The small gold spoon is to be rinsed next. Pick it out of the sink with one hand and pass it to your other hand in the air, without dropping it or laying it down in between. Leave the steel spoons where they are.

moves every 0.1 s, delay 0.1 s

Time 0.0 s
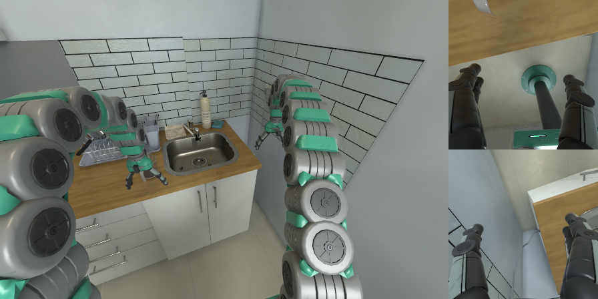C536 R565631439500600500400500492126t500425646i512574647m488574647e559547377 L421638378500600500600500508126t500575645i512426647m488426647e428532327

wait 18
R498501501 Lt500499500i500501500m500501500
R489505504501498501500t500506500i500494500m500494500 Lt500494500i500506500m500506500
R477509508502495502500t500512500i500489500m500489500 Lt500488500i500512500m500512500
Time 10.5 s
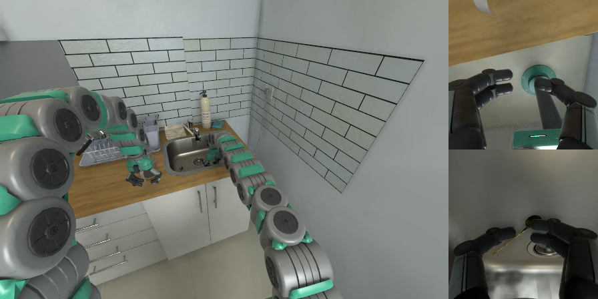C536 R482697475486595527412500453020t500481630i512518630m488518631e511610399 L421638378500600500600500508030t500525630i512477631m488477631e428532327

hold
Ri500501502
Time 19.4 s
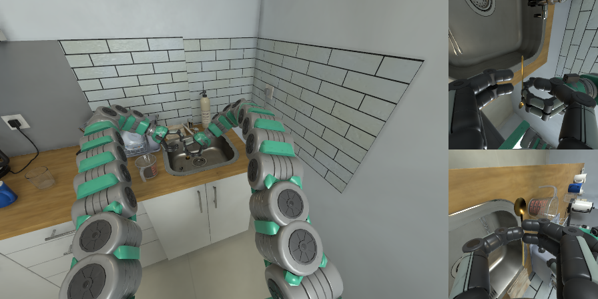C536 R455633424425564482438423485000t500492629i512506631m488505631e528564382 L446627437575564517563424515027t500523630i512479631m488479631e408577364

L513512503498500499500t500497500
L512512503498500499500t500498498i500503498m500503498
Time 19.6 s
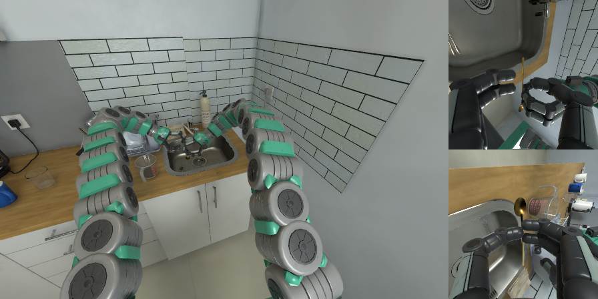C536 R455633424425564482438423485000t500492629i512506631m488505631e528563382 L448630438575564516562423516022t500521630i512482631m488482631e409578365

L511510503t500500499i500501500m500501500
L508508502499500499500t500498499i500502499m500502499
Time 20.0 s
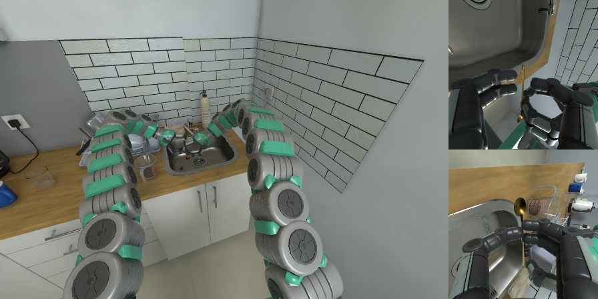C536 R455633424425564482438423485000t500492629i512506631m488505631e528563382 L453634439576564514561423517017t500518629i512484630m488484630e412582367

Li500498501m500498501
hold
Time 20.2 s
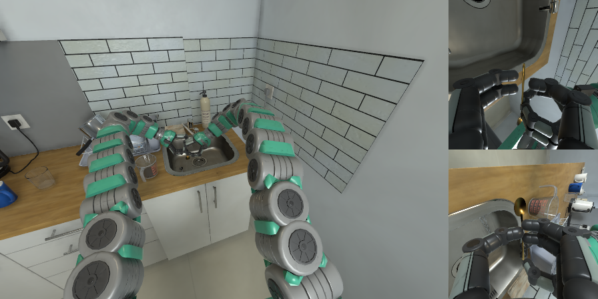C536 R455633424425564482438423485000t500492629i512506631m488505631e528563382 L454635439576564514561423517014t500516628i512485630m488485630e412582368

hold
Lt500495500i500505500m500505500
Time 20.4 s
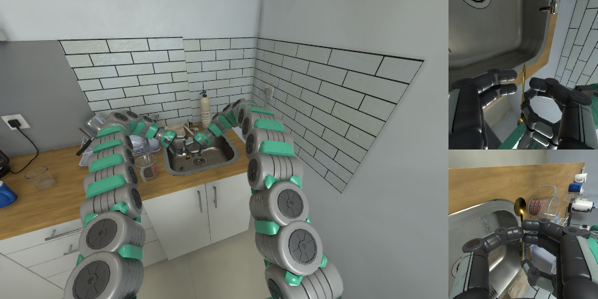C536 R455633424425564482438423485000t500492629i512506631m488505631e528563382 L454635439576564515561423517017t500518629i512483631m488483631e412582368

Li500505500m500505500
Lt500495500i500505500m500505500
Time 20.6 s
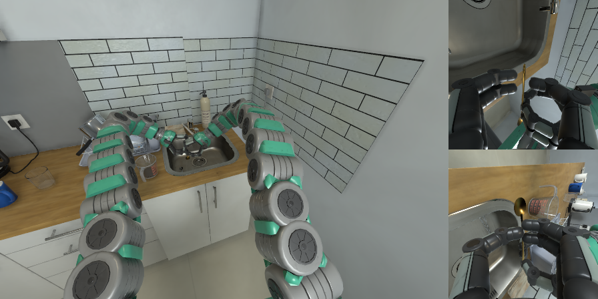C536 R455633424425564482438423485000t500492629i512506631m488505631e528563382 L454635439576564515561423517011t500514629i512486631m488486631e412582368

Lt500496500i500505500m500505500
Lt500497500i500505500m500505500
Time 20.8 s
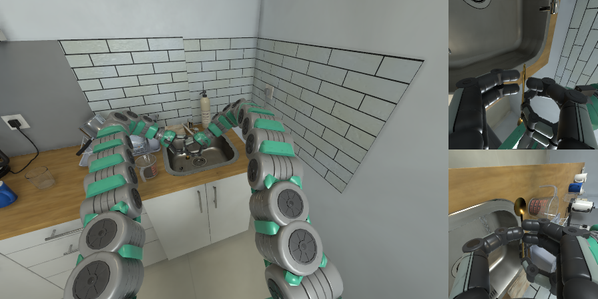C536 R455633424425564482438423485000t500492629i512506631m488505631e528563382 L454635439576564515561423517008t500513629i512488631m488488631e412582368

Lt500497500i500505500m500505500
Lt500496500i500505500m500505500
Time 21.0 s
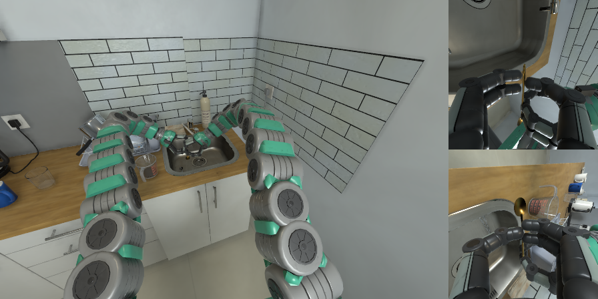C536 R455633424425564482438423485000t500492629i512506631m488505631e528563382 L454635439576564515561423517003t500511630i512491631m488491631e412582368

Lt500501500i500501500m500501500
Lt500499498i500501498m500501498
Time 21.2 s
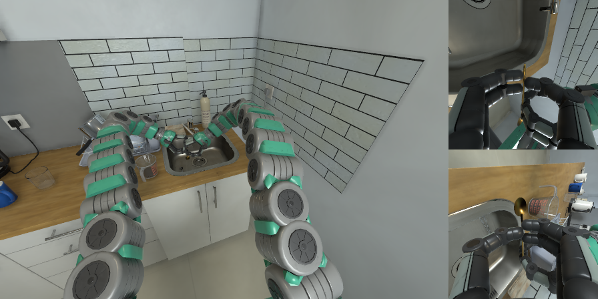C536 R455633424425564482438423485000t500492629i512506631m488505631e528563382 L454635439576564515561423517001t500510630i512492632m488493631e412582368

Ri500496497 Lt500497496i500503497m500502497
hold
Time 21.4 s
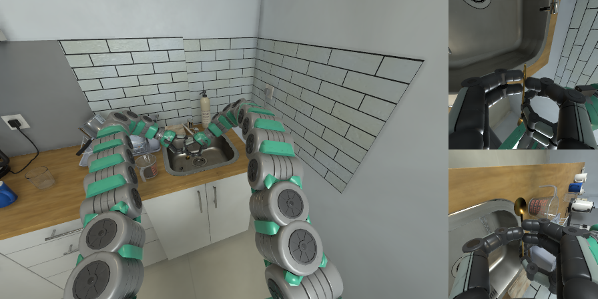C536 R455633424425564483438423485000t500492629i512506631m488505631e528563382 L454635439576564515561423517000t500510629i512492630m488493630e412582368

Lt500496498m500503499
Li500503499
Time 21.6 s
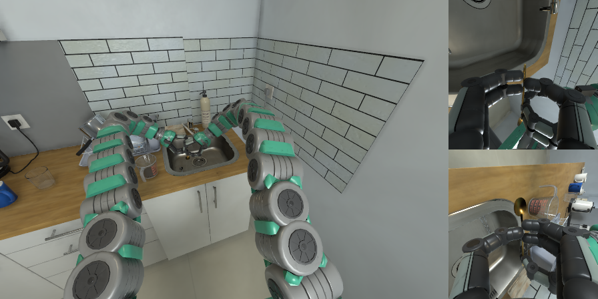C536 R455633424425564483438423485000t500492629i512506631m488505631e528563382 L454635439576564515561423517000t500509628i512493630m488493630e412582368

Lt500498500
hold
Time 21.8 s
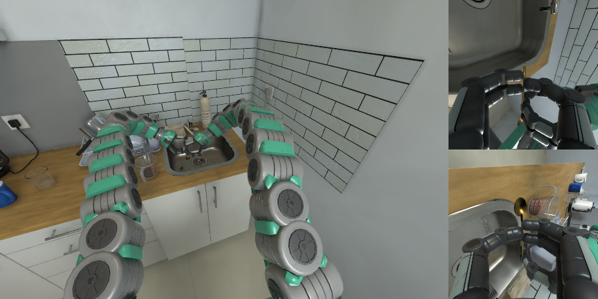C536 R455633424425564483438423485000t500492629i512506631m488505631e528563382 L454635439576564515561423517000t500509628i512493630m488493630e412582368

Rt500502499i500498498m500499499 Lt500499500
R501499500t500500501i500499500m500501500
